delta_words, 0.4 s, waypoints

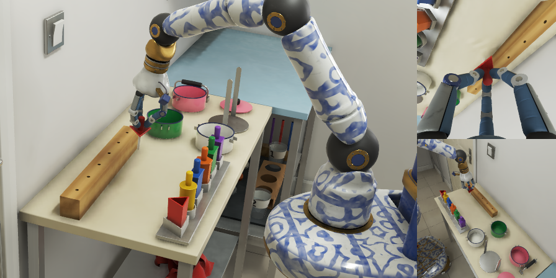R -97 698 1477, -17 98 8, -98 -18 9, 10, tips 0 -13 147, 12 7 147, -10 6 146. Base. Camera 885, 4 44 90, 99 -10 0

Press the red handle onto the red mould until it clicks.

R right 58 up 7 near 104 ccw 7 close 10t500515492i481487488m517491489 B500500500
